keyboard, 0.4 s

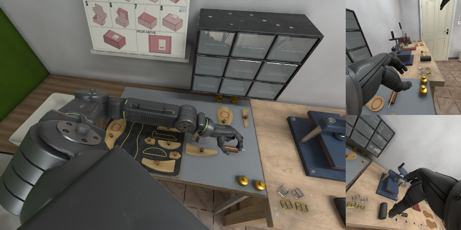R 483 320 -28, 14 94 31, 40 -34 85, 81, tips 13 -10 103, 18 89 104, 3 90 105, -11 90 102, -24 88 86. L 206 497 236, 44 77 -46, -89 30 -34, 28, tips 12 -19 104, 20 -59 105, 5 -60 105, -8 -34 55, -18 -33 50. Base. Head 40 52. Camera 686, 0 79 61, 100 0 0

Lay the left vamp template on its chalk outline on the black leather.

L> a64 r15 w79 i16 q10 j19
